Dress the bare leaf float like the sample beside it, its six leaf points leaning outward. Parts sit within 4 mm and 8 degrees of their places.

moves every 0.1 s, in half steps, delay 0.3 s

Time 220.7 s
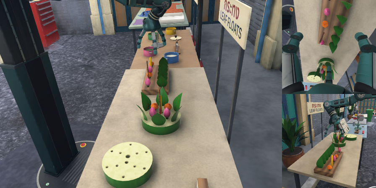C530 R512596538500600500591500459148t500416653i573542653m427542653e465518523

hold
Rt500506500i495497500m505497500
Rt500512500i490494500m510494500
Rt500511500i490494500m510494500
Rt500509500i491495500m509495500
Rt500506500i491495500m509495500
Rt500505500i491495500m509495500
Rt500505500i491495500m509495500
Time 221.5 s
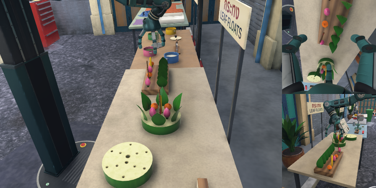C530 R512596538500600500591500459126t500428653i562536653m438536653e465518523

Rt500507500i491495500m509495500
Rt500508500i491495500m509495500
Rt500508500i490494500m510494500
Rt500508500i490494500m510494500
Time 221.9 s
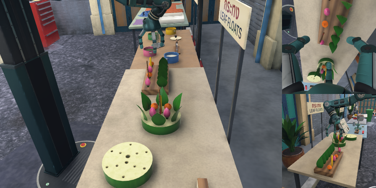C530 R512596538500600500591500459105t500435653i551530653m449530653e465518523

Rt500508500i490494500m510494500
Rt500508500i490494500m510494500
Rt500508500i495497500m505497500
Rt500511500i495497500m505497500
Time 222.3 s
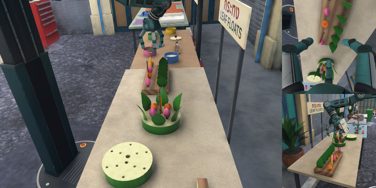C530 R512596538500600500591500459081t500446653i540523653m460523653e465518523

Rt500512500
Rt500503499i495497499m505497499
Rt500510497i485491495m515491495
Rt500502499i498499499m502499499
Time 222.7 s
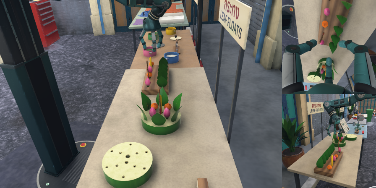C530 R512596538500600500591500459062t500458653i533519653m467519653e465518523

Rt500509499i493496498m507496498
Rt500500501i507504502m493504502
hold
hold
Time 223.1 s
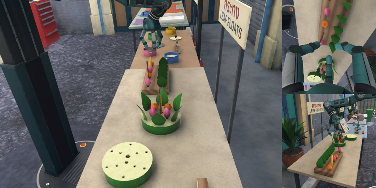C530 R512596538500600500591500459046t500464651i525515651m475515651e465518523

hold
hold
R501502504
R501510520496502499500
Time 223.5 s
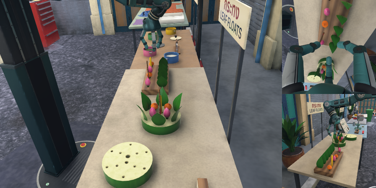C530 R512596538500600500591500459054t500464652i531518652m469518652e465518523

R499522547489504496500
R496536578482508491500
R489546607480512487500e474556577
R476552627479514483500e459580587
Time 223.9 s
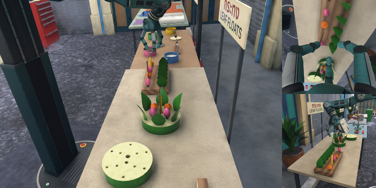C530 R512598543501600497591497458055t500464652i531518652m469518652e464522527

R459554638481516483500e441584590
R443550637485518482500e434580583
R429546627489520483500e428580572
R424540609494518485500
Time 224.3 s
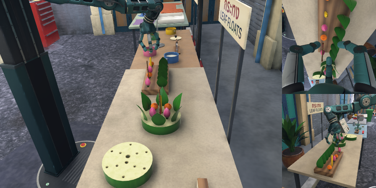C530 R508607564510598483586483452055t500464652i531518652m469518652e459532540

R431532586496514488500
R449520559499510492500
R471510531501506496500
R489504510
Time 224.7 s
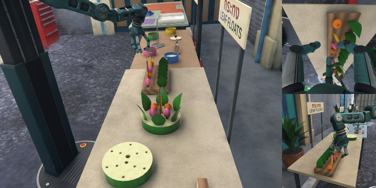C530 R493616589518595473576470443055t500464652i531518652m469518652e444547555

hold
hold
hold
R500498500
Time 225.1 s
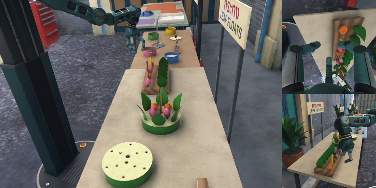C530 R487618595519594473573467440055t500464652i531518652m469518652e438553559

R500488500e500486500
R500470500e500468500
R500456500e500456500
R500448498e500456500
R500444498e500456500
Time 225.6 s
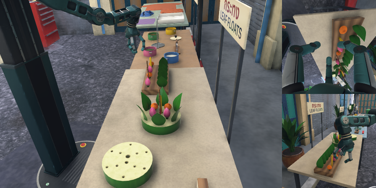C530 R488617595519594473573468440055t500464652i531518652m469518652e438552559

R500450500e500456500
R500458500e500456500
R500466500e500456502
R500476500e500462502
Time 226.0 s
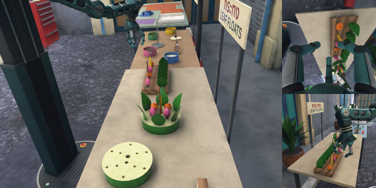C530 R488605595519594473573468440055t500464652i531518652m469518652e438541559

hold
hold
hold
hold
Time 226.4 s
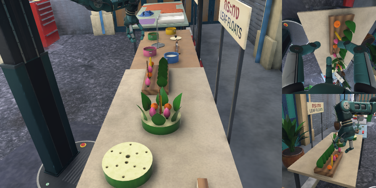C530 R488599595519594473573468440055t500464652i531518652m469518652e438534559

hold
B502500500
B510500500
B522500499
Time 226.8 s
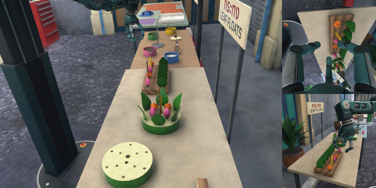C530 R488599595519594473573468440055t500464652i531518652m469518652e438534559

B535500498
B546500498
B555500497
B561500497
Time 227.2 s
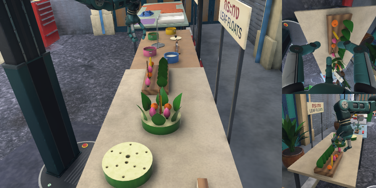C530 R492598593520594473573467440055t500464652i531518652m469518652e442534557

B565500497
B566500497
B565500497
B561500497
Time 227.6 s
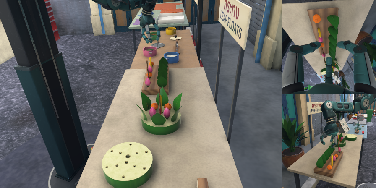C530 R516599581519594473573468439055t500464652i531518652m469518652e462534547

B555500497
B546500497
B535500498
B523500499
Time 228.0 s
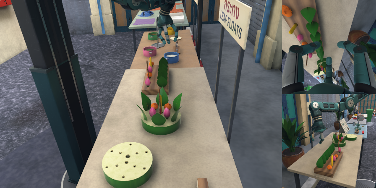C530 R541599569519594473572468439055t500464652i531518652m469518652e488534535

B511500500
hold
hold
hold
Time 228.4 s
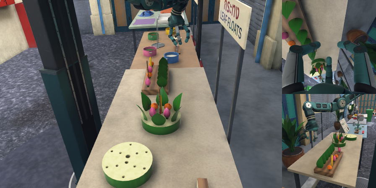C530 R554599562518594473572468438055t500464652i531518652m469518652e502534528

hold
hold
hold
hold
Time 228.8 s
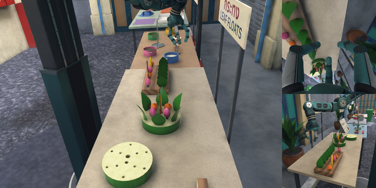C530 R553599563519594472572467438055t500464652i531518652m469518652e503534528

hold
R480508517504516499500
R461520535508534499500
R437536552512552498500
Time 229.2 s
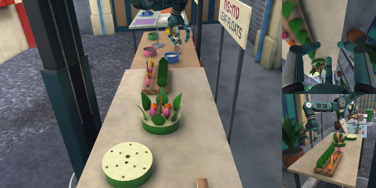C530 R553599563519594472572468438055t500464652i531518652m469518652e503534528

R420544567516564497500
R407548576518570499500
R401550577520572499500
R400558573522572499500
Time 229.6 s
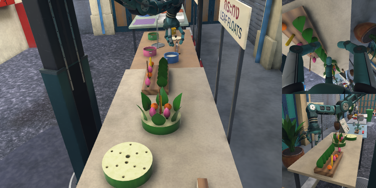C530 R543604571512596474551472419055t500464652i531518652m469518652e497539528

R403564564524568498500
R416574546524562498500
R434582529524554498500
R460574515518538499500
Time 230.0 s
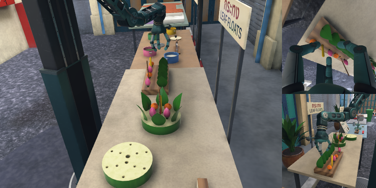C530 R520618589501599487497487401055t500464652i531518652m469518652e478555526

R481556505510520498500
R496528503504508499500
R500510500
R502500500
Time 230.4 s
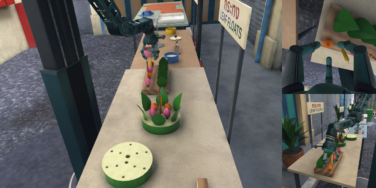C530 R510632593500600499468499405055t500464652i531518652m469518652e470561522

hold
R500500498
hold
R500510500t500504500i496498500m504498500
R500524500
